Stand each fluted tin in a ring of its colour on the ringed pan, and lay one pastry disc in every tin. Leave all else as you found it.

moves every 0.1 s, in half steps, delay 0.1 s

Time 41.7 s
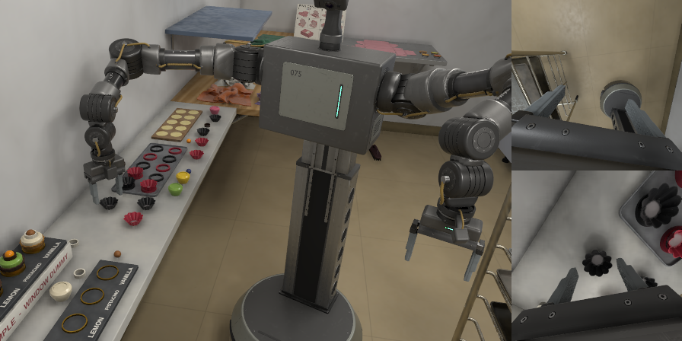C528 R394689547500600500568500574070e403593601 L605651437500600500412500547110e649551470

R500518500501500502479
R500510500
hold
hold
hold
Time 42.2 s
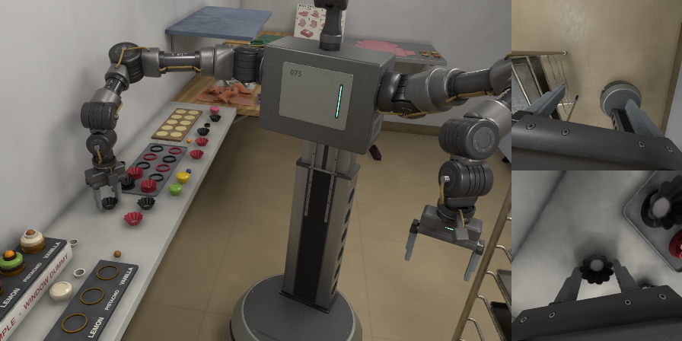C528 R394694547499600500568500574055e403595600 L605651437500600500412500547110e649551470

hold
R500500500500500500492
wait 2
R500474500
R500448506
R505430530
R511432562
R515452590
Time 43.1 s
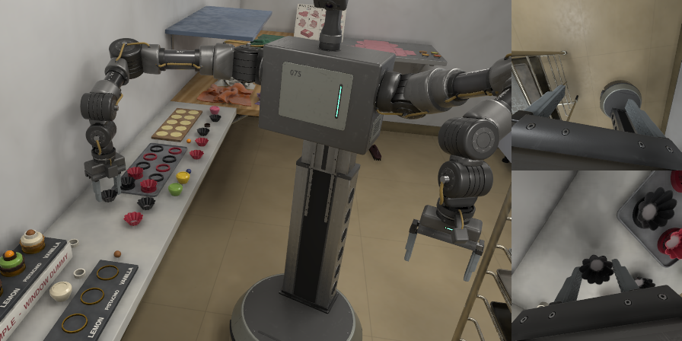C528 R395685549499600500568500574055e402591604 L605651437500600500412500547110e649551470

R515478608e506494611
R518494613
R518500613
R520502614
R518500615
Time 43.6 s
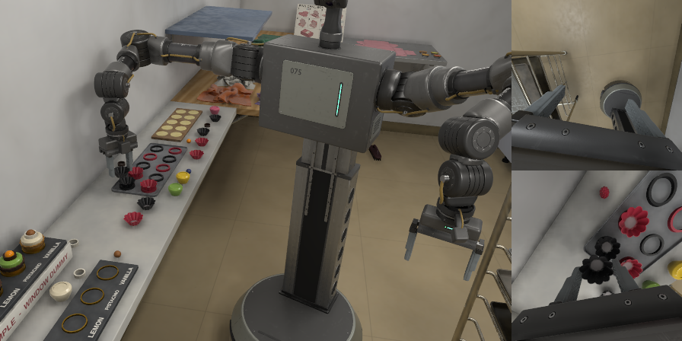C528 R399679575499600500568500574055e405590631 L605651437500600500412500547110e648550470

R518500615
R518502613
R518510609499500498500
R518516602e555500588
R514520580e541484562
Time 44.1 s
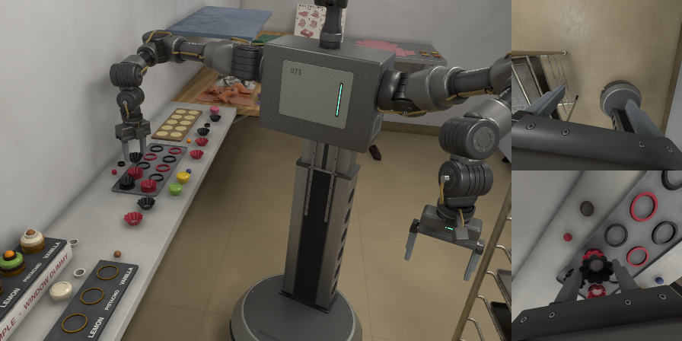C528 R403680604500600500568500574055e417594659 L605651437500600500412500547110e648550470

R507518557e526478539
R503512529
hold
hold
hold
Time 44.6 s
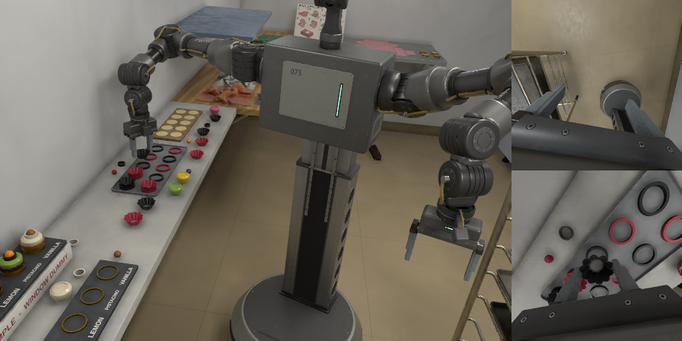C528 R405683616500600500568500574055e424591669 L605651437500600500412500547110e648550470

hold
R503520501
R503540501
R500542500
R498532501
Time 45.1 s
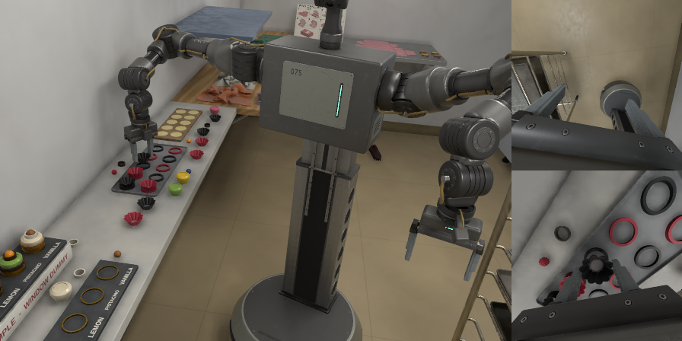C528 R405688616500600500568500574055e423592668 L605651437500600500412500547110e648550470

R500520500
R502512499501502502510
R502506499500500500509
R500504500500500500500
hold
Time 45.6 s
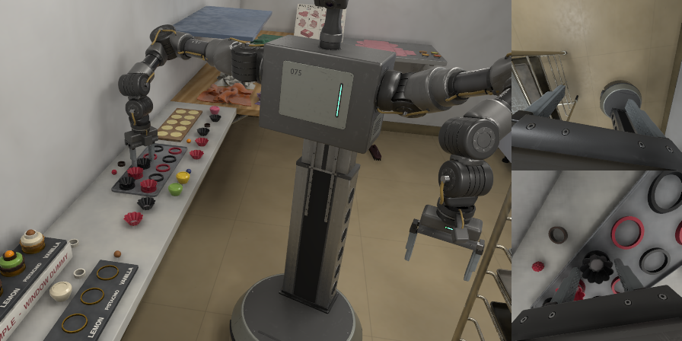C528 R405692616500600500568500574064e422592666 L605651437500600500412500547110e648550470

hold
hold
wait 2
R501472497
R502446489
R506436455
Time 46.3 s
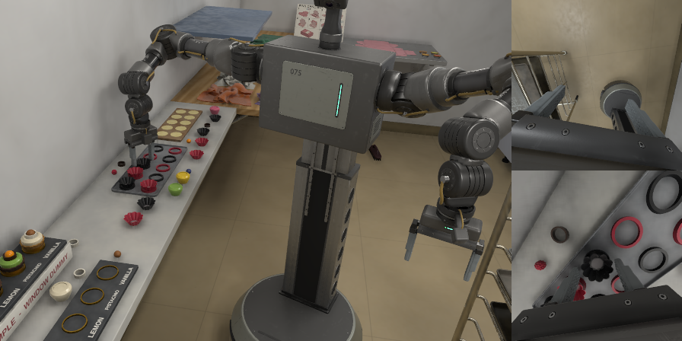C528 R405689616500600500568500573064e422592666 L605651437500600500412500547110e648550470

R514446418502500499506
R516468391
R516488380
R518498380
R518500380
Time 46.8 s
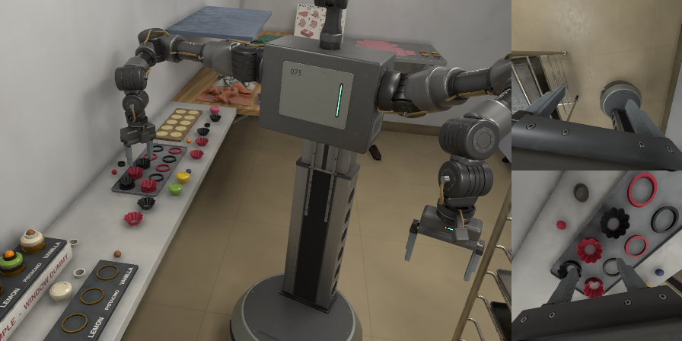C528 R409680593500600501568500573070e413592653 L605651437500600500412500547110e648550470

R519500381
R518500380
R519500377e474496377
R518500380e484482373 Le500500500
R516498380e492468372
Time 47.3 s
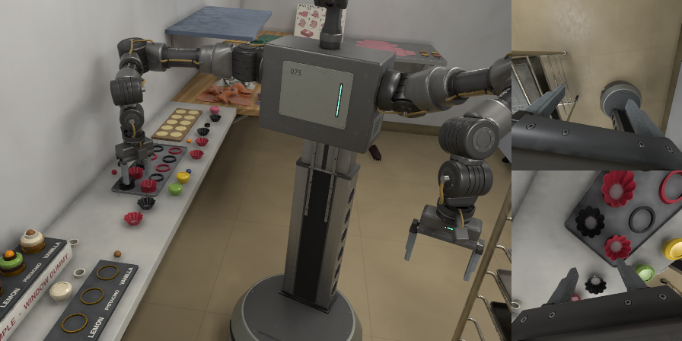C528 R413680563500600501568499573070e403595622 L605651437500600500412500547110e648550470

R517500382e500462371
R518502384e512472374
R516506391
R513512411
R508512437
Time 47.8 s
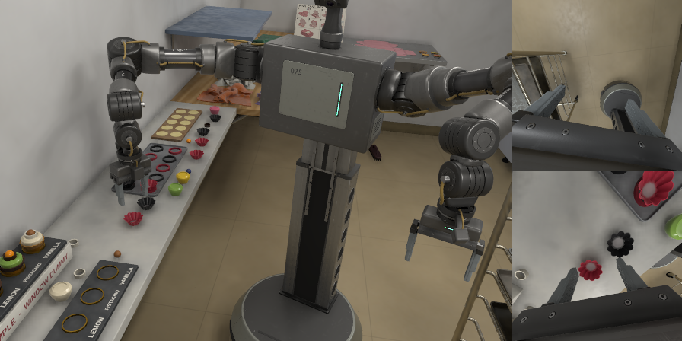C528 R417681534500600501568499573070e404588590 L605651437500600500412500547110e648550470

R505508468
hold
R502500499
hold
hold
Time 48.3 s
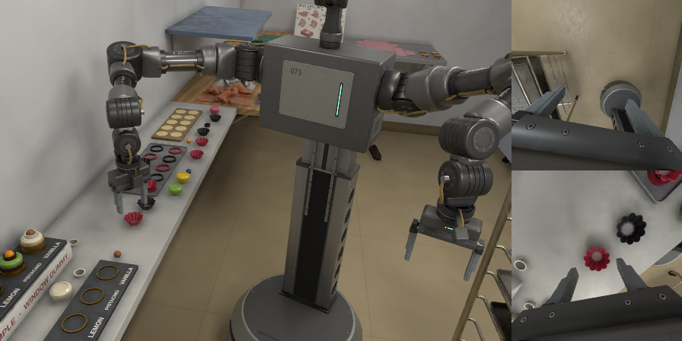C528 R418682528500600501568500573070e406590581 L605650437500600500412500547110e648550470

R500522500
R498542501
R499548503
R500540500
R500528500
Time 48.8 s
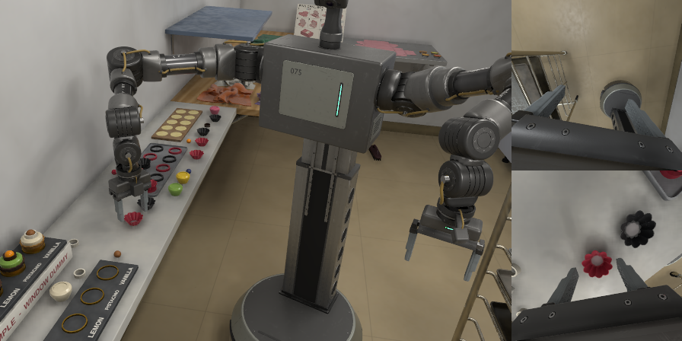C528 R418690528500600501568500573070e406593580 L605651437500600500412500547110e648550470

R500518500498500501480
R500510500
R501506502
hold
hold
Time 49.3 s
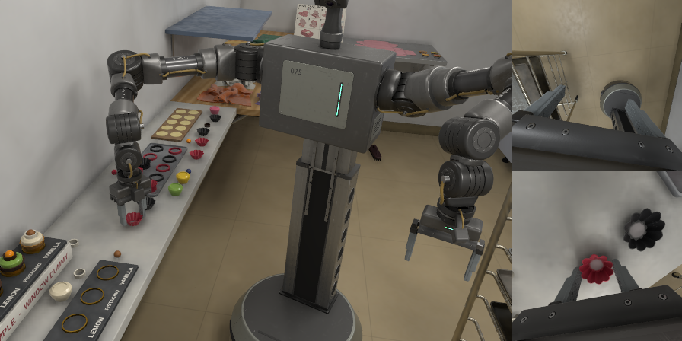C528 R418693527500600500568500573055e407596580 L605651437500600500412500547110e648550470

hold
R500502500500500500492
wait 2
R501474502
R500446506e494462513
R503426535
R506432571
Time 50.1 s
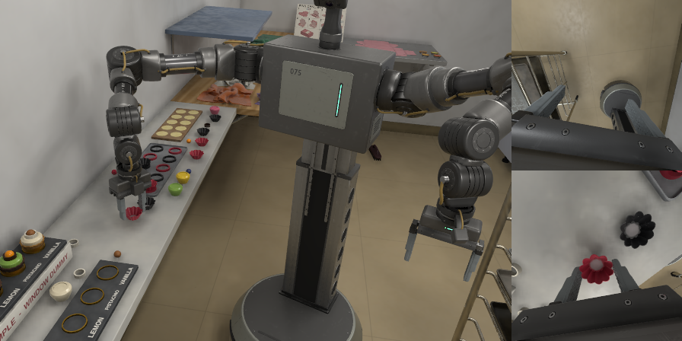C528 R418687528500600499568501573055e406593581 L605651437500600500412500547110e648550470

R506454600
R506478616
R506494622
R507500619
R509500619
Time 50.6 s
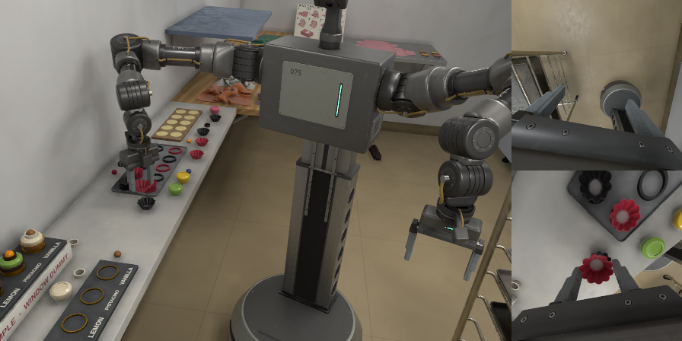C528 R420679555499600499568501573055e402589605 L605650437500600500412500547110e648550470

R510500620
R508500621
R508500621
R507500619
R507502619
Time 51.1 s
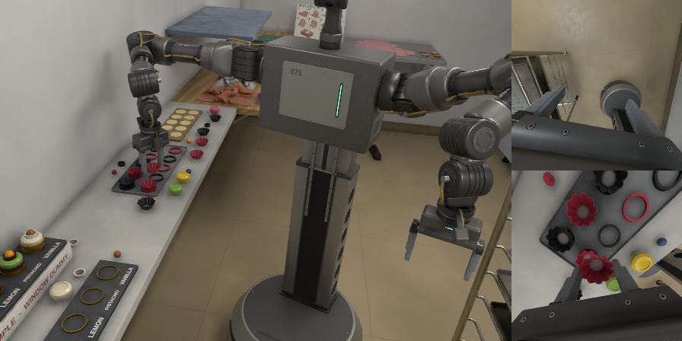C528 R422679585500600499568501573055e407592637 L605651437500600500412500547110e648550470

R508510615
R509516608
R506520588e555488582
R502520561e537476552
R500514532e519484523
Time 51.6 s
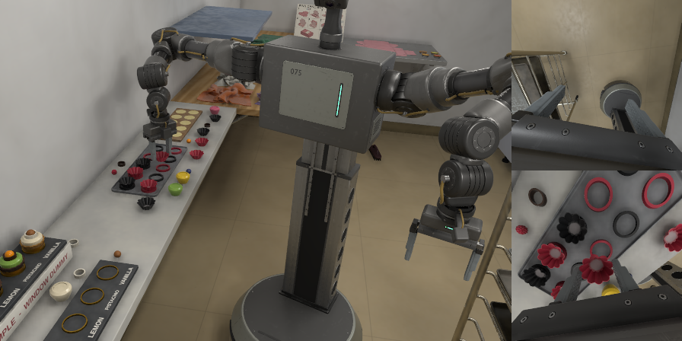C528 R424682611500600500568500573055e422594667 L605650437500600500412500547110e648550470

hold
hold
hold
hold
R502520499
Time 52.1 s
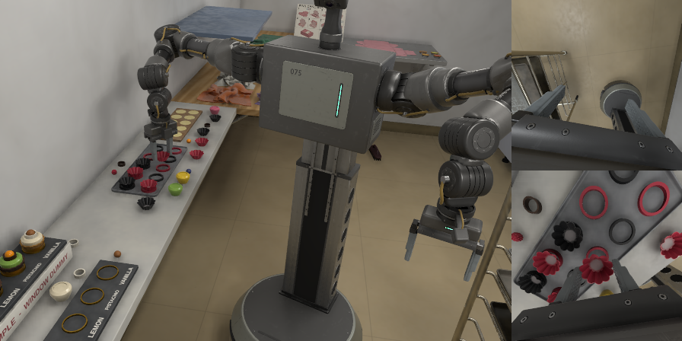C528 R424683614500600500568500573055e425592670 L605651437500600500412500547110e648550470

R502538499
R502542499
R500532500
R500520500
R500512500500500500510
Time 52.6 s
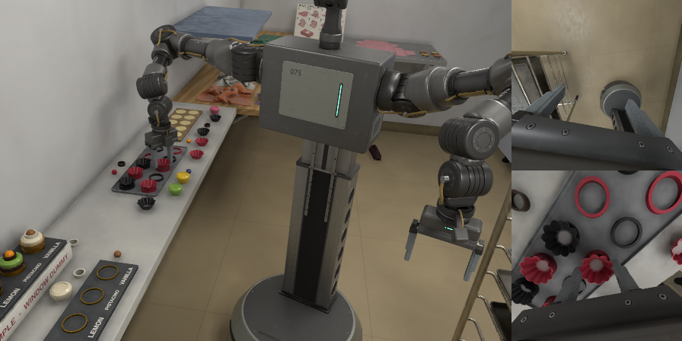C528 R424691614500600500568500573055e422592667 L605651437500600500412500547110e648550470

R502506499500500500509
hold
R500502500
hold
hold
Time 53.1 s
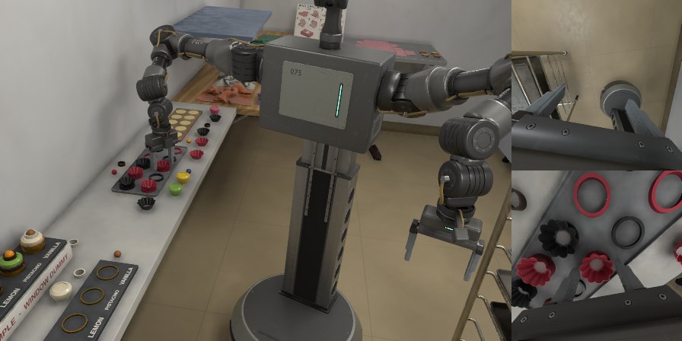C528 R424692614500600500568500573064e422592666 L605651437500600500412500547110e648550470

hold
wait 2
R500482500
R500464500
R502450499
R500448500500500500506
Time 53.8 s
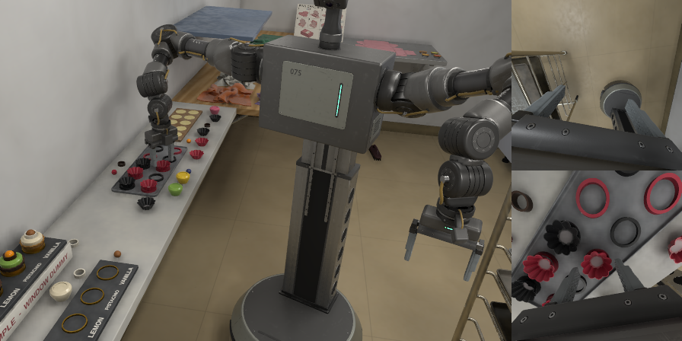C528 R424688614500600500568500573064e423592667 L605651437500600500412500547110e648550470

R501452502
R500464500e506480504
R500480500
R500492500
hold
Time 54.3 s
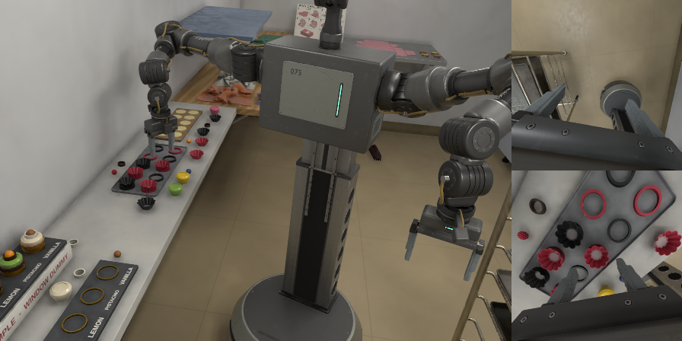C528 R424679614500600500568500573070e425589670 L605651437500600500412500547110e648550470

hold
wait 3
B500500497
B500500489
B500500477
R499502503 L498500501 B500500465
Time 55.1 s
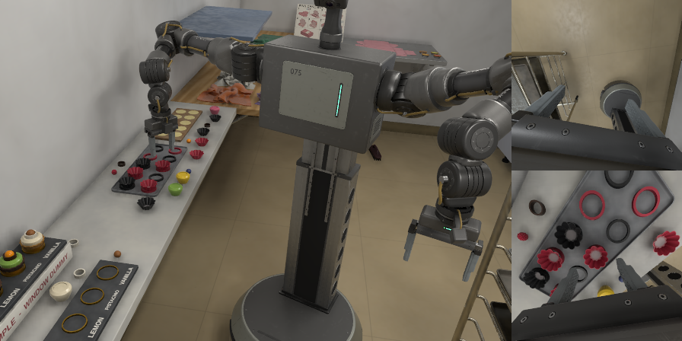C528 R424679615500600500569500573070e426589671 L603651437500600500412500548110e647550469

R500502504 B500500455
L496498500 B500500446
B500500437
B500500431
L498500501 B500500426
